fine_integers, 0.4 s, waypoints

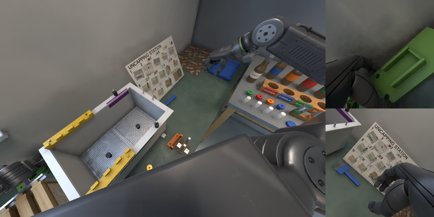R 422 -359 295, 0 0 -100, 82 58 0, 27, tips 12 19 104, 20 59 105, 5 59 105, -8 34 56, -18 33 50. L 369 485 8, -3 -3 -100, -82 -57 4, 67, tips 13 -2 105, 20 -81 106, 5 -81 105, -8 -34 52, -18 -33 47. Base. Head -19 57. Camera 117 -23 613, 51 -18 -84, -33 -94 0
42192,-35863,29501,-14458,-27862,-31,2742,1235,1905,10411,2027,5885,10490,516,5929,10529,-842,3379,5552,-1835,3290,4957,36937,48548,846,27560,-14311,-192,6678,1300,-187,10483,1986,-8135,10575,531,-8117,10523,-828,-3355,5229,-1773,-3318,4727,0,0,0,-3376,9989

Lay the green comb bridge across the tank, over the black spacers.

42233,-35875,29476,-14459,-27863,-31,2738,1254,1884,10409,2030,5832,10495,513,5897,10525,-842,3379,5564,-1819,3294,4944,36925,48525,3270,27568,-14328,-200,5221,1384,-2362,10401,1963,-7178,10680,524,-6911,10504,-825,-3351,4942,-1773,-3363,4481,-4,-12,-1,-3364,9988
